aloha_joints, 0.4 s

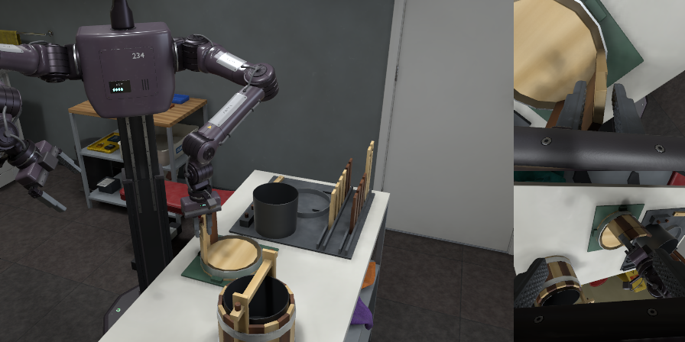R joints 117 41 -127 81 -58 55 73, 538 -187 1215, -19 54 -82, -86 32 40, 110. L joints 82 34 -113 94 -63 -8 -23, 456 152 967, 0 0 -100, 13 -99 0, 27. Torso joints 922. Base. Camera 1660 -6 1778, -86 24 -45, 27 96 -1
[1.439, 0.588, -1.965, 1.636, -1.107, -0.144, -0.408, 0.24, 2.044, 0.722, -2.225, 1.413, -1.006, 0.953, 1.268, 1.00, 0.922, 0.000, 0.000, 0.000]

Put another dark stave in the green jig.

[1.512, 0.658, -1.933, 1.729, -1.180, -0.112, -0.403, 0.24, 2.044, 0.723, -2.224, 1.415, -1.006, 0.952, 1.270, 1.00, 0.922, 0.000, 0.000, 0.000]
